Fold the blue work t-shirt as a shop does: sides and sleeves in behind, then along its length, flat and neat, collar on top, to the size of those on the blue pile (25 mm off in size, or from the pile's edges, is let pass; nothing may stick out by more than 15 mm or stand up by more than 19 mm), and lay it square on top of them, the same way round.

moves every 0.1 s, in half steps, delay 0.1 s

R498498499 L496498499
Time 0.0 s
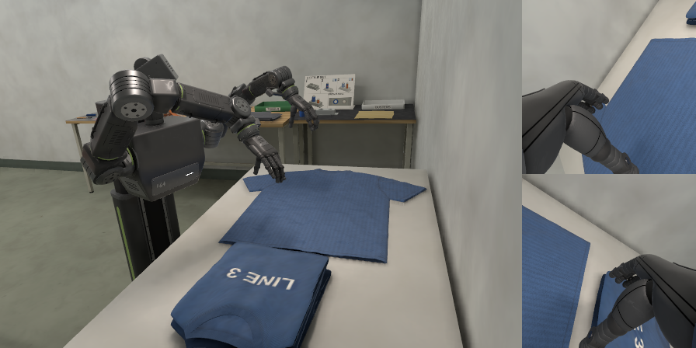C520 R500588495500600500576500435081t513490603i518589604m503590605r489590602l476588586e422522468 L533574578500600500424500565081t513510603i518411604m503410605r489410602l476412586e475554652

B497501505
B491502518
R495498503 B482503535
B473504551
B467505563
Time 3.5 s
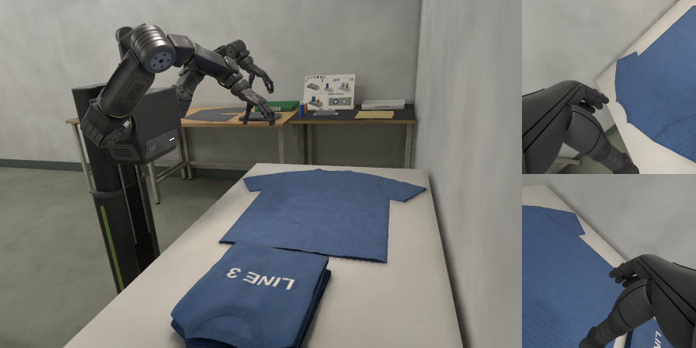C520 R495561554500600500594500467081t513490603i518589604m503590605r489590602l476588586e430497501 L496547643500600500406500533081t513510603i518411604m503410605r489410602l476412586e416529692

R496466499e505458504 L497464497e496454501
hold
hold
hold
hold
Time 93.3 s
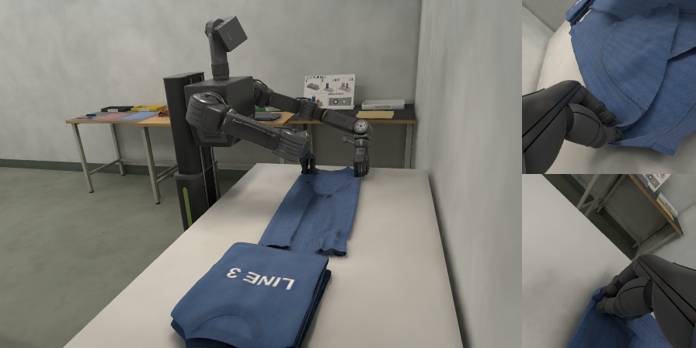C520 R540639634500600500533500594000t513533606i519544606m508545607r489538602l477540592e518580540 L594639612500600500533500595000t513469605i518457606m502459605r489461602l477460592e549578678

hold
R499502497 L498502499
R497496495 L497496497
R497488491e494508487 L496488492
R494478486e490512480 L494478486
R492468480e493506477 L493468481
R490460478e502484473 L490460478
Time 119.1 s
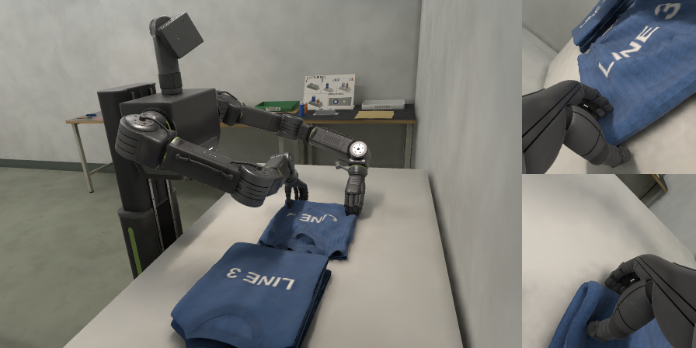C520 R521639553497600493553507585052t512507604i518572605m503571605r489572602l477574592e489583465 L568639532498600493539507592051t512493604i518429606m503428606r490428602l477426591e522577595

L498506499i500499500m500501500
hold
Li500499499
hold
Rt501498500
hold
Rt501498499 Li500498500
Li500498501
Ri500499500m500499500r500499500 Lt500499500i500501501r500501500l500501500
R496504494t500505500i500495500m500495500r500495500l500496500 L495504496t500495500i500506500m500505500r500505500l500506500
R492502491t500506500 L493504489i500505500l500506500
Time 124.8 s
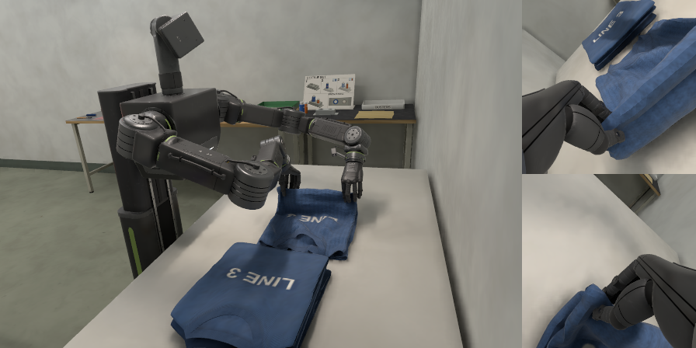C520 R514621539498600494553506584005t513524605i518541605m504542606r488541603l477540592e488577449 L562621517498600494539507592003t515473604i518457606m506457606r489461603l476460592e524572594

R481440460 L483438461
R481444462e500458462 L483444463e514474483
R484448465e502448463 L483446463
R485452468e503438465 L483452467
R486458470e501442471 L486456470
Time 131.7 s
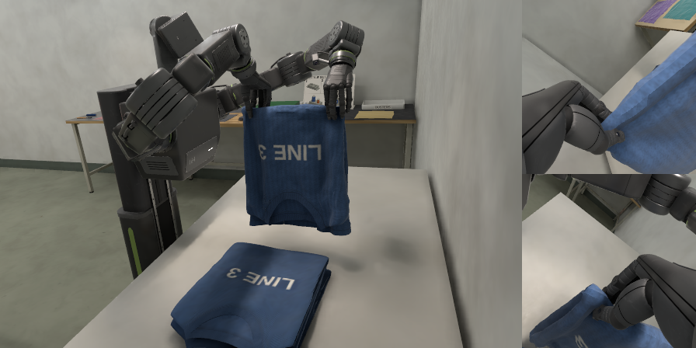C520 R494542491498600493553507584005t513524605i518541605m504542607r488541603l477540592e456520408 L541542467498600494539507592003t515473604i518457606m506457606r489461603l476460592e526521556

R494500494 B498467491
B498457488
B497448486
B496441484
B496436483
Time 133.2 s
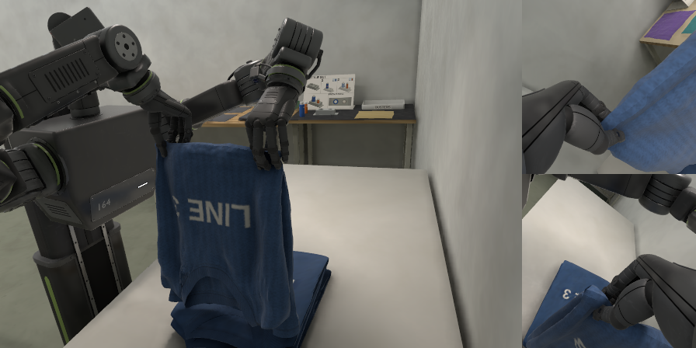C520 R454542414497600494565506576005t513524605i518541605m504542607r488541603l477540592e406519338 L498542384497600494551506586003t515473604i518457606m506457606r489461603l476460592e496521475

hold
hold
hold
hold
hold
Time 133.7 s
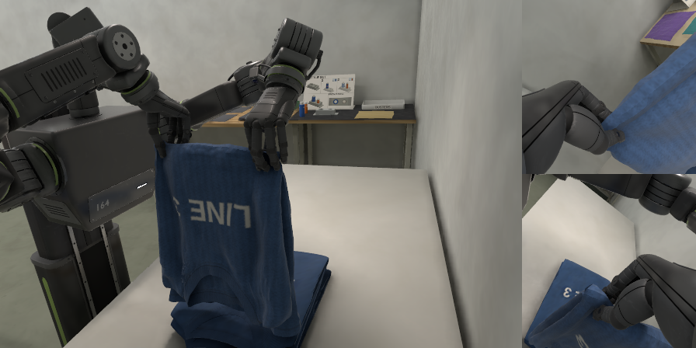C520 R455542414497600493565507576005t513524605i518541605m504542607r488541603l477540592e406520338 L499542384497600494551507586003t515473604i518457606m506457606r489461603l476460592e496521474

hold
hold
hold
hold
hold
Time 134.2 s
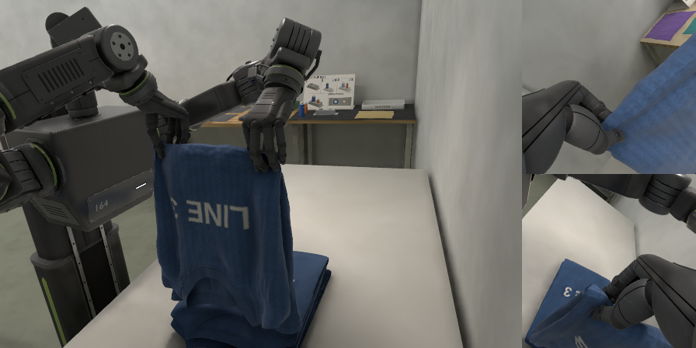C520 R455542414497600494565507576005t513524605i518541605m504542607r488541603l477540592e406520338 L499542384497600494551507586003t515473604i518457606m506457606r489461603l476460592e496521474

hold
hold
hold
hold
hold
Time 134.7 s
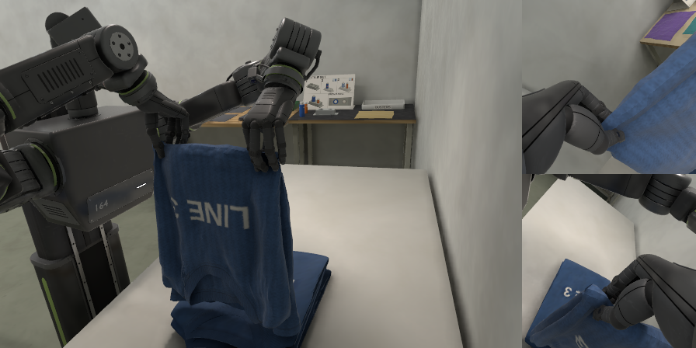C520 R455542414497600494565507576005t513524605i518541605m504542607r488541603l477540592e406520338 L499542384497600494551507586003t515473604i518457606m506457606r489461603l476460592e496521474

hold
hold
hold
hold
hold
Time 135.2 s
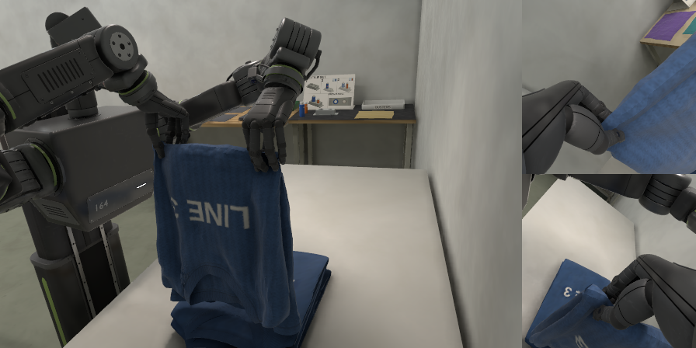C520 R455542414497600494565507576005t513524605i518541605m504542607r488541603l477540592e406520338 L499542384497600494551507586003t515473604i518457606m506457606r489461603l476460592e496521474

hold
hold
hold
hold
hold
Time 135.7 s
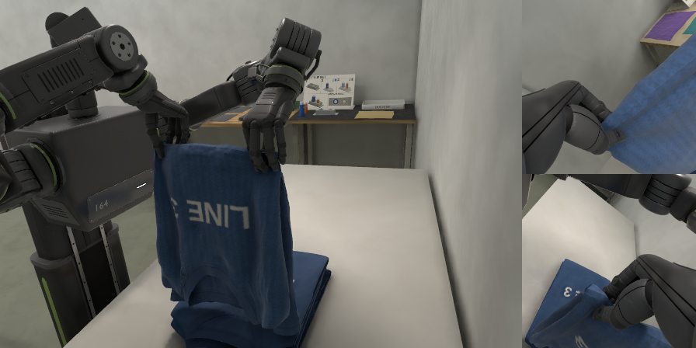C520 R455542414497600494565507576005t513524605i518541605m504542607r488541603l477540592e406520338 L499542384497600494551507586003t515473604i518457606m506457606r489461603l476460592e496521474

hold
hold
hold
hold
hold
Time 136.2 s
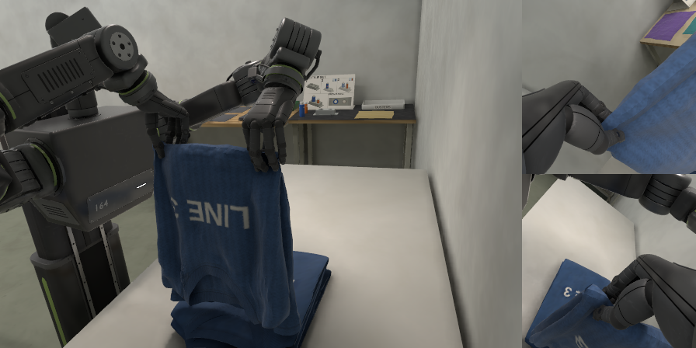C520 R455542414497600494565507576005t513524605i518541605m504542607r488541603l477540592e406520338 L499542384497600494551507586003t515473604i518457606m506457606r489461603l476460592e496521474

hold
R496500499 L497498501
R495500496500502500500 L496498499
R493500489 L496500494500498500500
R492500485500504500500 L493500489500496500500
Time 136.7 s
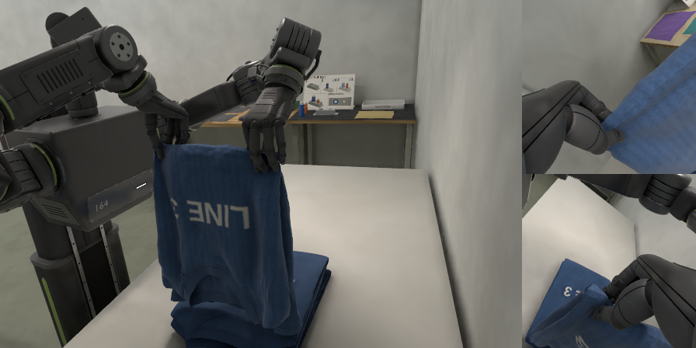C520 R454542414497600494565507576005t513524605i518541605m504542607r488541603l477540592e406520337 L499542384497600494551507586003t515473604i518457606m506457606r489461603l476460592e496521474

R490500480500506500500 L492500485
R487500475498508499500 L491500482500494500500
R485500470499510497500 L490500480500494500500
R484500465499510497500 L488500477500494500500
R483500461501510498500 L487500475500494500500
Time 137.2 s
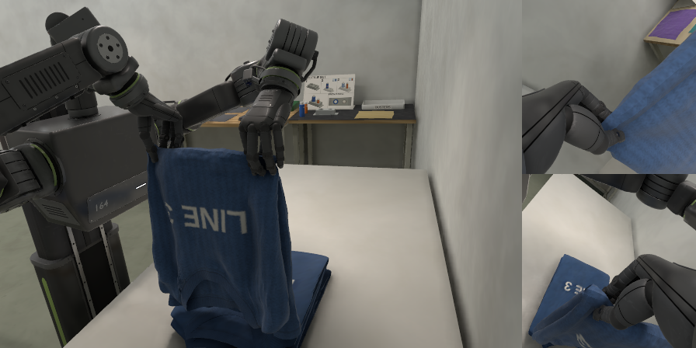C520 R452543408497600494569506572005t513524605i518541605m504542607r488541603l477540592e400522335 L497543380497600494548507588003t515473604i518457606m506457606r489461603l476460592e495521471

R482500458500510500500 L488500473498492499500
R480500458498510499500 L488500471498492499500
R480500458498512499500e447504487 L488500471498492499500
R481500460498512499500r501497499e442498490 L490500474500492500500
R483500463498510499500e446500491 L489500475
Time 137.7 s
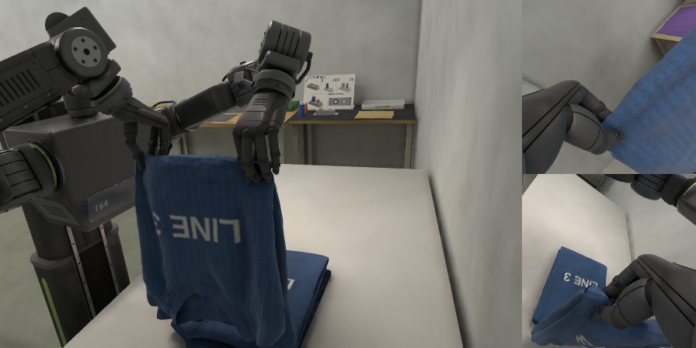C520 R449543400498600494573506568005t512524605i518541605m504542607r488541603l476540592e393525332 L495543374497600493544507590003t515473604i518457606m506457606r489461603l476460592e493521467

R484502465500510500500e454508492 L490500478500494500500
R485502468500508500500 L490500478501494498500
R488500473500508500500 L493498481
R488500477498508499500 L492498485500494500500
R490498484 L495498490
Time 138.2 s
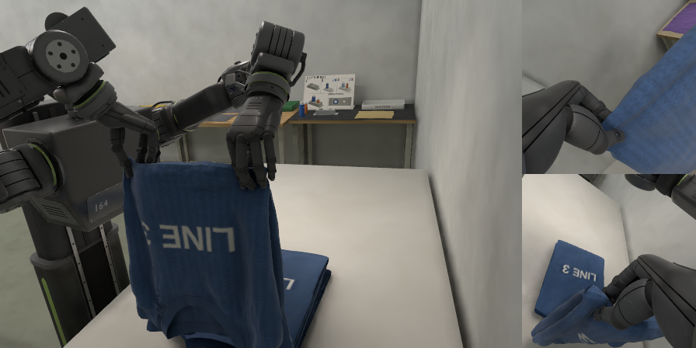C520 R446544392497600494577506563005t512524605i518541605m504542607r488541603l476540592e383526330 L493543369498600494540506591003t515473604i518457606m506457606r489461603l476460592e490520462

R493500489 L496500494
R495502496 L496504499
R496508499 L497510501
R497516501 L499518502
R497524503 L499524504
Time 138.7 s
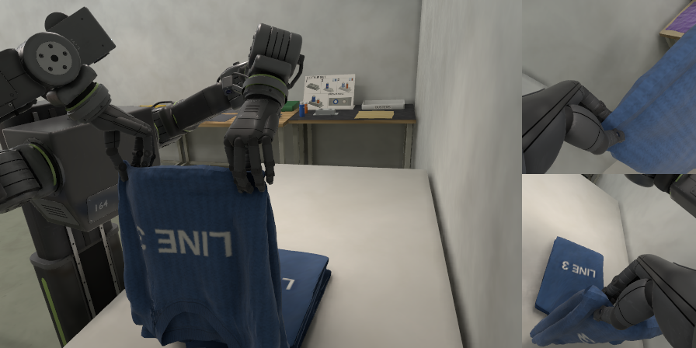C520 R446544391498600493578506562005t512524605i518541605m504542607r488541603l476540592e381527330 L493544368497600494539507592003t515473604i518457606m506457606r489461603l476460592e490521461

R499532504 L501530504e507510504
R499538504 L499536504
R499540504 L499538504
R497540503 L499540504
R497538503 L499538504
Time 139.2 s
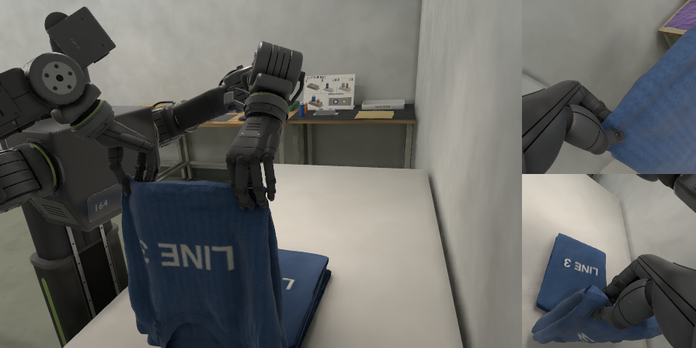C520 R446552391497600493578506562005t512524605i518540605m504542607r488541603l476540592e379531329 L493552368498600494539507592003t515473604i518457606m506457606r489461603l476460592e492523463

R497534503 L499534504
R498528506 L499528504
R499522504 L501520504
L501512504
hold
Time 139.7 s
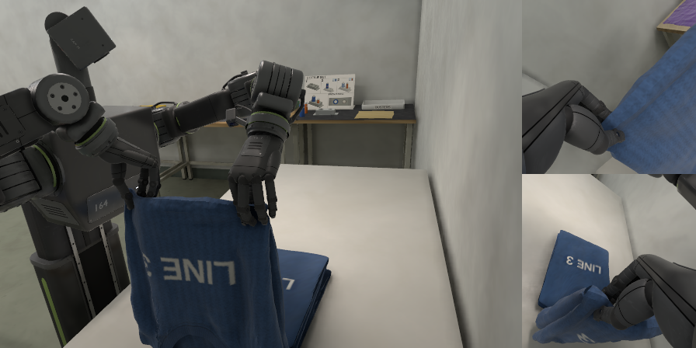C520 R446557391498600493578506562005t512524605i518540605m504542607r488541603l476540592e379533328 L493557368497600494539507592003t515473604i518457606m506457606r489461603l476460592e494526464

hold
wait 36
R501504511 L501502509
R503508518501502498500 L504508514498500499500
R505514523501500498500 L508512521
R507516525 L509516524
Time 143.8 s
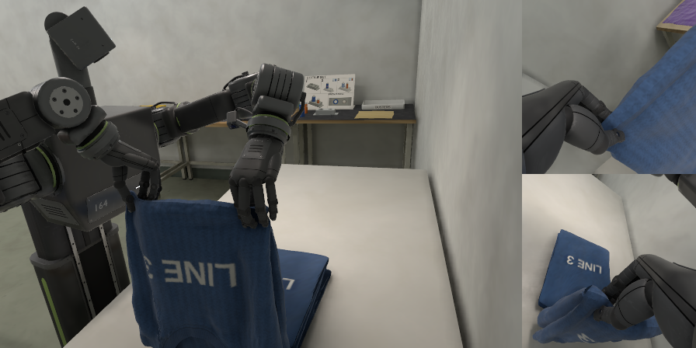C520 R446559392498600494578506562005t512524605i518540605m504542607r488541603l476540592e380533328 L493558369498600493539507592003t515473604i518457606m506457606r489461603l476460592e495527465

R508518528500498500500r502493497e524494504 L508518528
R507520530500496500500e524492504 L510520528
R509522530 L511522531e512506527
R510524533500496500500 L512524533
R512526535500496500500 L512526535
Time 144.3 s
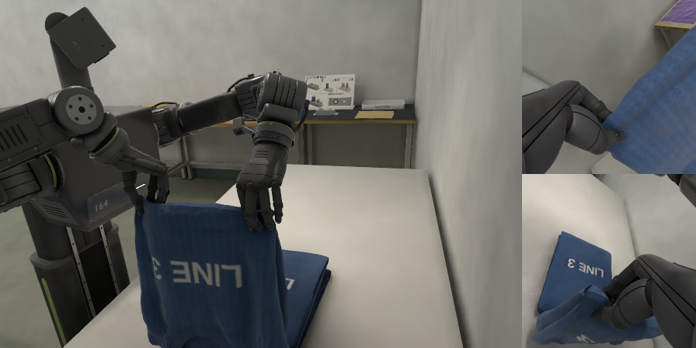C520 R448562396498600494577506563005t512524605i518540605m504542607r489540603l476540592e383532329 L495562373498600493539508592003t515473604i518457606m506457606r489461603l476460592e497528469

R513528538500494500500 L513528538
R512530540500494500500 L514530540
R514532542500494500500 L516532543
R513534544500494500500 L516532543
R515534545500494500500 L515532545
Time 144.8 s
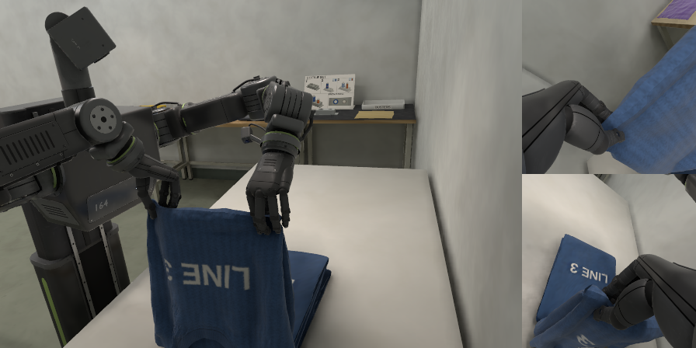C520 R450568402498600494575506566005t512524605i518541605m504542607r489540603l476540592e391532329 L498568379498600493539508592003t515473604i518457606m506457606r489461603l476460592e500531476

R516534547500492500500 L516534547
R516536549500492500500 L518536548
R517536552500492500500 L518538550e510516541
R517538552500492500500 L518538550
R517540552500492500500 L518540550
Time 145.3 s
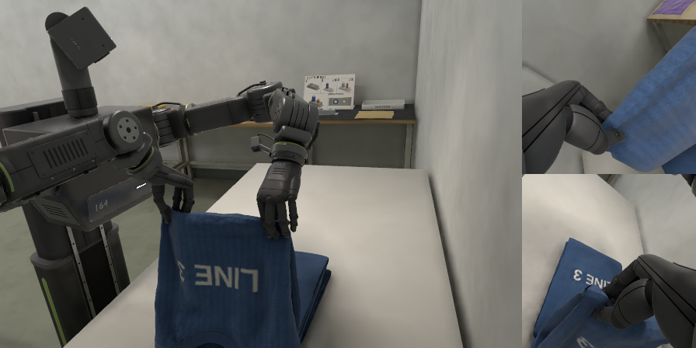C520 R454575411498600493571506570005t512524605i518541605m504542607r489540603l477540592e402533332 L501574388498600493539508592003t515473604i518457606m506457606r489461603l476460592e503535485

R517542552500492500500e564512525 L517540552
R519544552e563512527 L517542552
R519544552500494500500e564512531 L519542552
R519544552500492500500 L520544550
R517544552501492498500 L520544550
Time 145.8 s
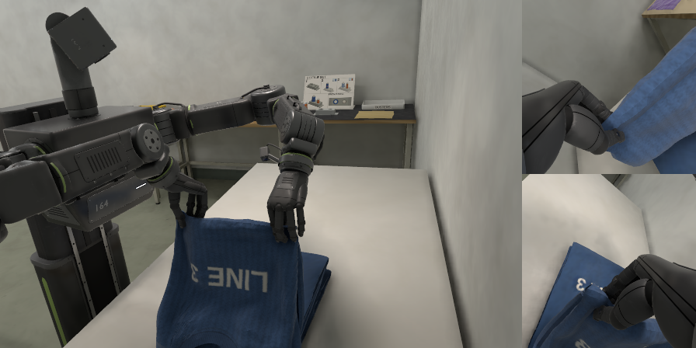C520 R458583420497600493568507573005t513524605i518541605m504542607r489540603l477540592e415535337 L505583397498600493539508592003t515473604i518457606m506457606r489461603l476460592e504538494

R517546552501492498500 L518546550
R517548552501492498500 L518546550
R517546552500492500500 L518546550
R517546552502492501500 L518544550
R518546550502492501500 L518544550
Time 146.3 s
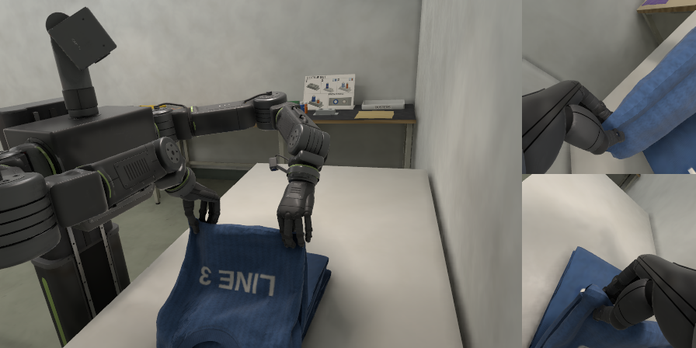C520 R462592430498600493564507577005t513524605i518541605m504542607r489539603l477540591e426540344 L509592407498600493539508592003t515473604i518457606m506457606r489461603l476460592e505544502

R516546549502492501500 L516544547e497518530
R516546547500492500500 L517544545e497516530
R517544545501492498500 L515544545e497518528
R515542545501492498500 L515542545
R516542543501494498500 L515542545
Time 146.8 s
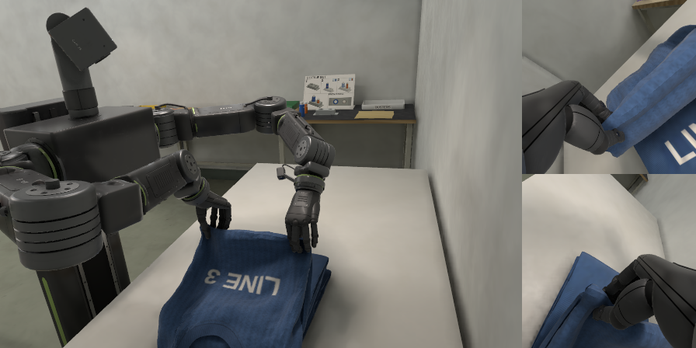C520 R466601439497600493560507580005t513524605i518541605m504542607r489539603l477540591e435546351 L513601416498600493539508592003t515473604i518457606m506457606r489461603l476460592e504548510

R514540542500494500500 L514540540
R514540540 L514540540
R512538540500496500500 L513538538
R513536538501496498500 L513536538
R511532537 L512532535
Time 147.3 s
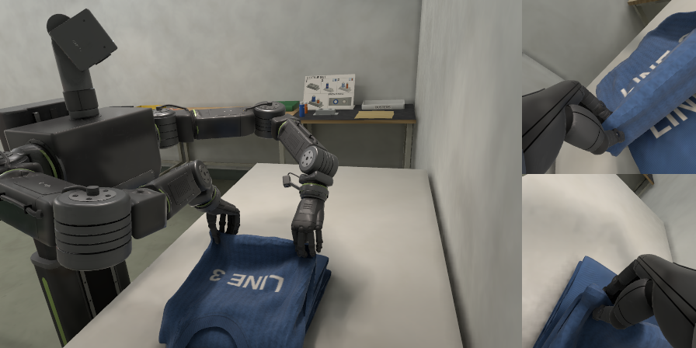C520 R470609447497600493556507582005t513524605i518541605m504542607r489539603l477540591e441552359 L517609424498600493539508592003t515473604i518457606m506457606r489460603l476460592e502553515

R512532535501496498500 L512532535
R510530533 L510530533
R509528530 L509528530
R510526528502498501500 L510526528
R508524526 L508524528
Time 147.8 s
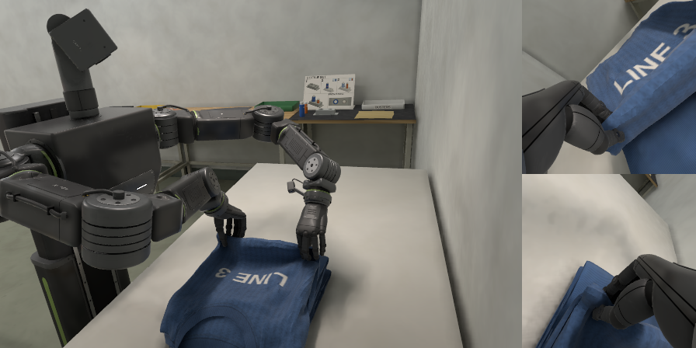C520 R472616454498600493554507584005t513524605i518541605m504542607r489539603l477539591e445556365 L519616431498600493539508592003t515473604i518457606m506457606r489460603l476460592e501556520

R507522523 L508522526
R508522521 L507520523
R506518521 L506518521e496504507
R505516518 L505516518m498511494e499498502
R502510513 Le501500498
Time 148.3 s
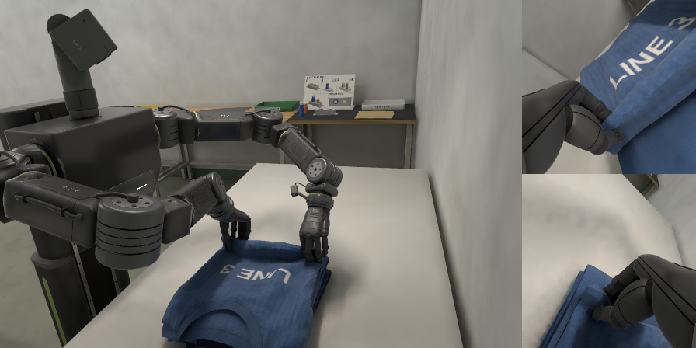C520 R475620459497600493554507584005t513524605i518541605m504542607r489539603l477539591e447560370 L521620436497600493539508592003t515473604i518457606m506457606r489460603l476460592e500558522

R500506506
hold
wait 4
R497498497 L499498497
hold
hold
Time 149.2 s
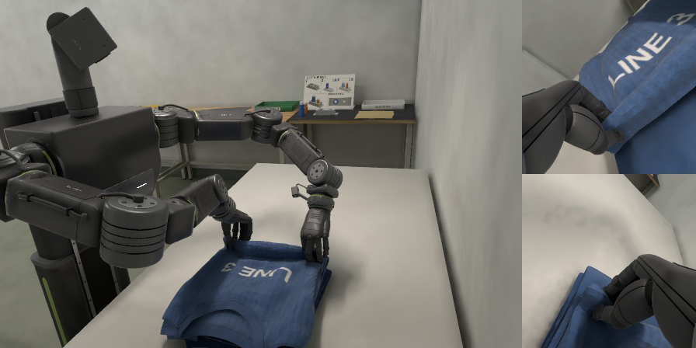C520 R475622461498600494554507584005t513524605i518541605m504542607r489539603l477539591e448561372 L522622438498600493539508592003t515473604i518457606m507457606r489460603l476460592e500558523

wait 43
R497500501 L497500501
R499500504 L497500503
R498502508 L498502508
R498504512500498500500 L501502511
R498506514 L502504513
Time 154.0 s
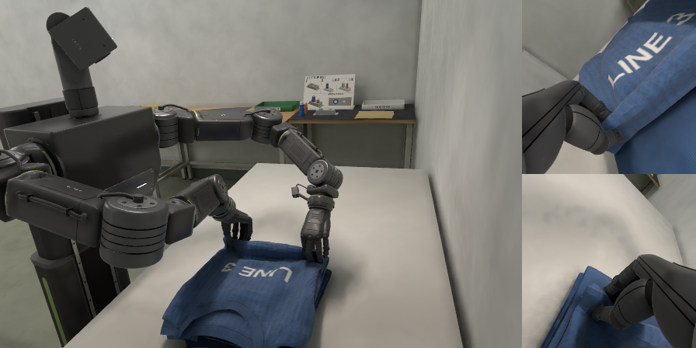C520 R475622461498600494554507584005t513524605i518541605m504542607r489539603l477539591e448561372 L522622438498600493539508592003t515473604i518457606m507457606r489460603l476460592e500558523

R499506516 L501506515503500499500
R501508517 L503508518
R500508519501500498500 L502508520
R500510519 L503508518
R501510517e501520515 L501508517
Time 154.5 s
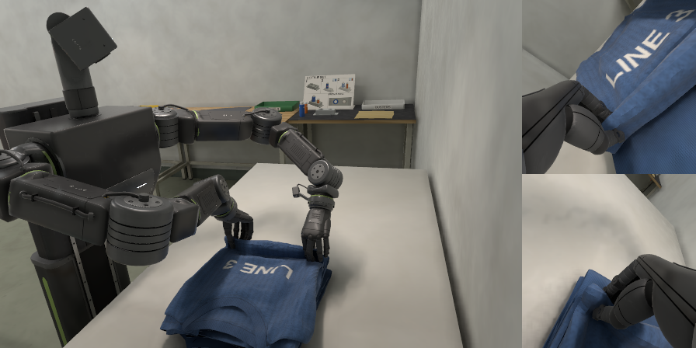C520 R476623464498600493553507585005t513524605i518541605m504542607r489539603l477539591e449562376 L523623441498600494539507592003t515473604i518457606m507457606r489460603l476460592e499559525

R501510515e498528512 L501508515
R501508511e496532511 L502508513
R501508511500500500500e495532509 L501506511
Re494532506 L500506506
R499504504
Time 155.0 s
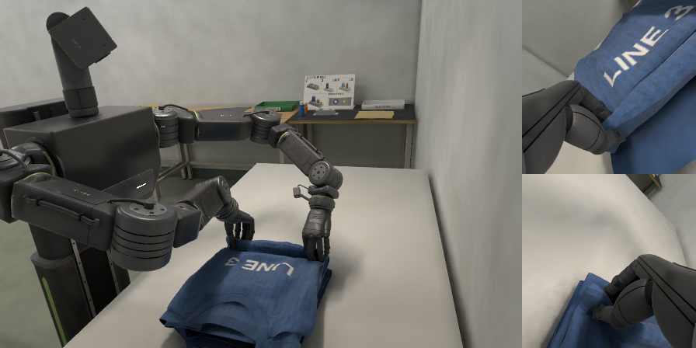C520 R476625467498600493553507585005t513524605i518541605m504542607r489539603l477539591e449568378 L524625444498600494539507592003t515473604i518457606m507457606r489460603l476460592e498559526

L499502502
hold
R497500501
hold
hold
hold
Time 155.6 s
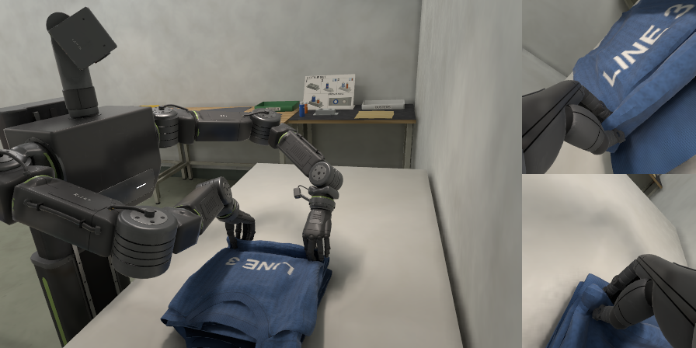C520 R476626467498600493553507585005t513524605i518541605m504542607r489539603l477539591e448569378 L524626444498600494539507592003t515473604i518457606m507457606r489460603l476460592e498560526

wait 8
R498498499496500501500 L497498501496500501500
R498498499493500502500e503506511 L497498501493500502500
R497498501488500505500e505506518 L499498502488500505500
R499498504484500505500e505512525 L499498502484500505500
R499498502481500507500 L499498502481500507500
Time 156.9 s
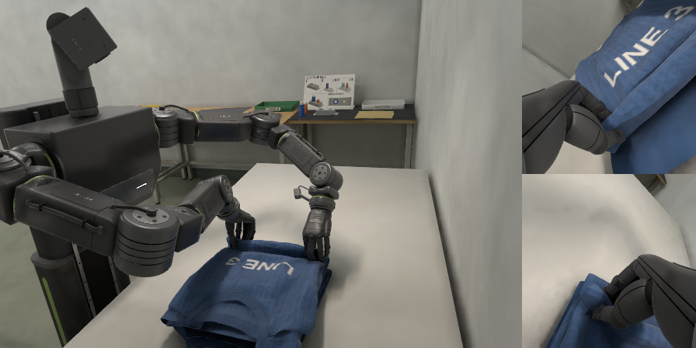C520 R476626467496599488553512584005t513524605i518541605m504541606r489539603l477539591e449570380 L524625444496599488539512591003t515473604i518457606m507457606r489460603l476460592e497561527

R499498504479500506500e508506534 L499498504479500508500
R499498502477500507500e509504538 L499498504477500507500
R497498503477500507500 L499498504477500507500
R497498501477500507500 L499498502477498507500
R497496503479500506500e509494537 L497498501479498506500
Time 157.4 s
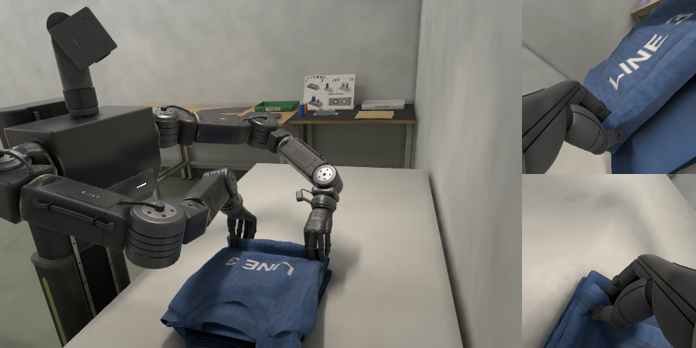C520 R477626467492596475551526582005t513524605i518541605m504541606r489539603l477539591e450570386 L524625445492596475538526589003t515473604i518457606m507457606r489460603l476460592e496564529

R497498501484500505500 L497498501482500505500
R497498501486500504500 L497498501486500504500
R497498501491500503500 L497498501491500503500
hold
L498498499
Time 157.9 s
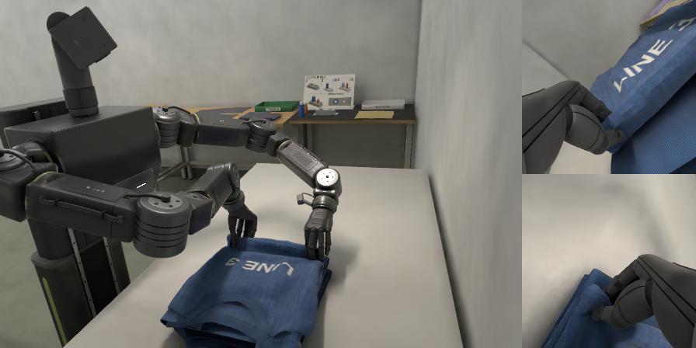C520 R477625467488593465550536578005t514524605i518541605m504541606r489539603l477539591e452569392 L524625445488593465536537585003t515473604i518457606m507457606r489460603l476460592e494568531

hold
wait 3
R499498504t503536484i497483491m500490494r501497498l500502501 L499496502t502468486i498519491m497509495r500500499l500498500
R500496506t501523492i499497498m499501497r500506500l498508502 L500494506t500482494i499506497m496500498r500493500l498492501
R501494511t499503498i500512500m499514499r499518501l498517501 L503492511t498502500i500490500m498488500r499482501l499484501
R502492513t499493500i500517501m499517500r500520500l500520500 L502492513t498510500i500485500m499485500r501482500l500480500
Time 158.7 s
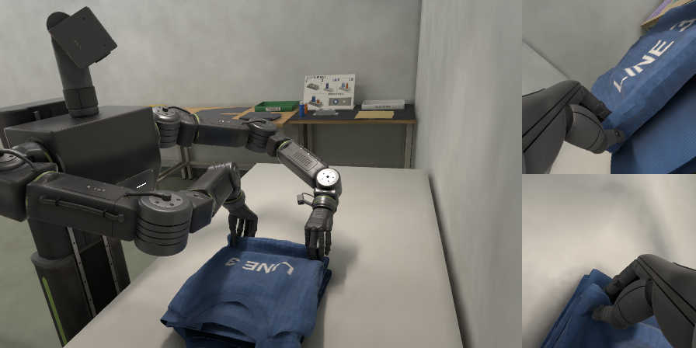C520 R477625468488593464550536578006t513525605i518543606m504544606r489543603l476544593e452569393 L524625445488593465536537585005t515471604i518454606m504454606r489456603l475456592e494567531

R504492514t499491500i499516500m500513499r501516499l501515499 L504492514t498513500i500484499m500488498r501486500
R504492514t500491500i499513499m500510500l501507499 L504492514i500489499m499491499r501493499
R504492514t500497500i500505499m500504500r501503499l501503499 L504492514t500504500i500496499m500496499l501497500
R503494516i500501500m500501500 L503494516t500500501i500500499r500499499
R505494516503502499500t500501500i500498500 L505494518t500499500i500501500l501499500
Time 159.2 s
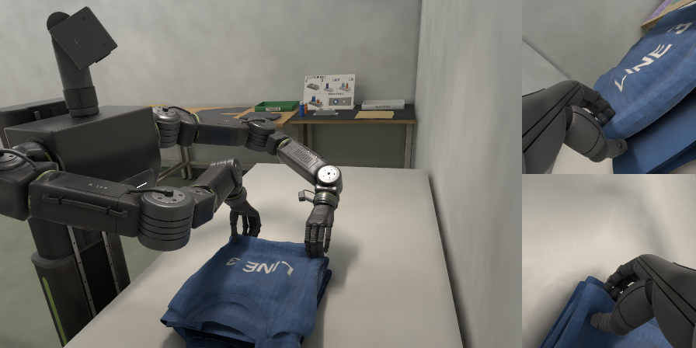C520 R478624471488593464550537578033t513517605i518562605m503562605r490561602l477562592e453568396 L525623448488593465536537585032t513483604i518438605m503439605r489439603l476438592e493567533

R505496518 L505496518503502499500
R506496521505500497500t500501500 L507496519504502499500
R506496521505500497500 L506496521507500498500i500501500
R506496521509500497500 L506496521509500497500
R506496521509500497500 L505496523509500497500
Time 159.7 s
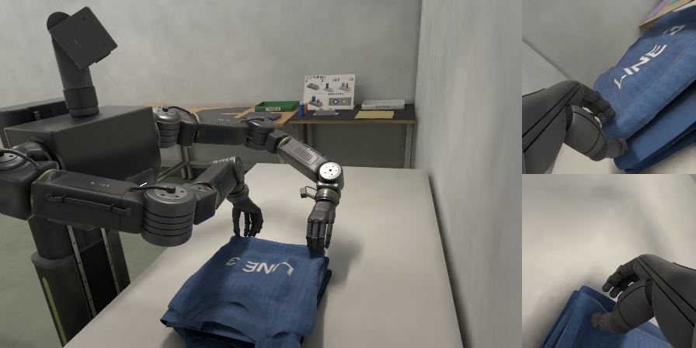C520 R479623474489593466551535579031t513518605i517561605m503561605r490561602l477563592e453568398 L527623451488593466537536586031t513482604i518439605m504439605r489439602l477437592e493566534

R506494521512500495500 L506492521512500495500
R507490519512500495500 L507490519512500495500
R505482516514500494500 L505482516514500494500e503476505
R503474511516500495500 L503474511516500495500e506472502
R499464508519500493500 L501462509519500493500
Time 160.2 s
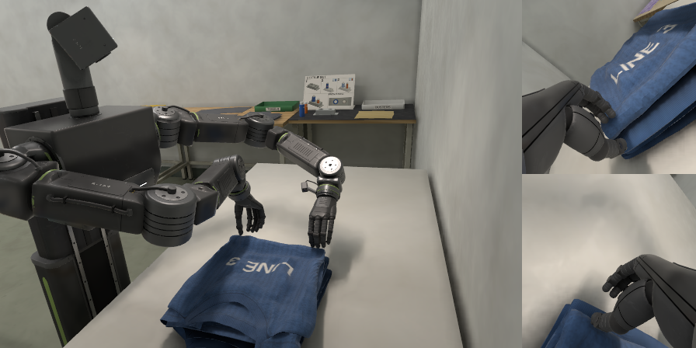C520 R481622479491596473552528581030t513518605i517561605m503561605r490561602l477563592e453569399 L529622456491596473538528588030t513482604i518440605m504439605r489439602l477437592e493564535

R499454504519500493500 L501452504519500493500
R499444502519500493500 L497444501519500493500
R498440499519500493500 L496440499519500493500
R499442497519500493500e501480471 L496442499519500493500
R497450497517500493500e503470472 L497448497516500495500
